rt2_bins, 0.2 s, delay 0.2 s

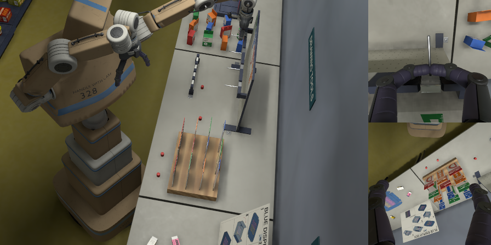R 253 49 538, 9 0 -100, 0 100 0, 126, tips 0 -74 146, 0 74 147. L 241 753 268, -1 1 -100, -59 81 1, 0, tips 0 7 129, 0 -6 131. Base. Camera 1072 -618 1729, -37 45 -82, 70 71 7

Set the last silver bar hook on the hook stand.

0 128 128 128 128 128 128 0 128 128 128 128 128 128 128 128 128 128 128 128 254 128 128 128 128 128 128 128 128 128
